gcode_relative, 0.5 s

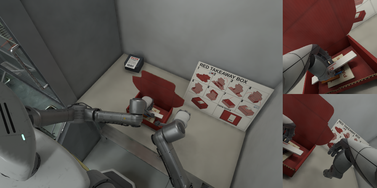R 577 -235 953, 17 0 -98, 98 -1 17, 56, tips 13 14 134, 25 87 136, 7 87 135, -11 87 131. L 597 -33 868, 0 0 -100, -99 -11 0, 21, tips 15 -31 134, 25 -68 135, 6 -69 135, -12 -67 131. Base. Camera 119 -300 1827, 48 32 -82, 53 -85 -2

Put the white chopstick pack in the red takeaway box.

T1 G91 G1 X50.2 Y-0.5 Z72.8 A15.9 B-4.8 C-1.2 S35.3
T1 M100 (thumb) 1.7 9.6 0.0
T1 M100 (index) 0.0 -10.6 0.0
T1 M100 (middle) 0.0 -11.1 0.1
T1 M100 (ring) 0.0 -10.4 0.0
T2 G91 G1 X0.2 Y0.5 Z9.6 A0.0 B-0.1 C-0.5 S24.2
T2 M100 (thumb) -1.0 11.7 2.6
T2 M100 (index) 0.8 -7.0 1.6
T2 M100 (middle) 0.3 -5.7 1.8
T2 M100 (ring) 0.0 -1.8 -0.2
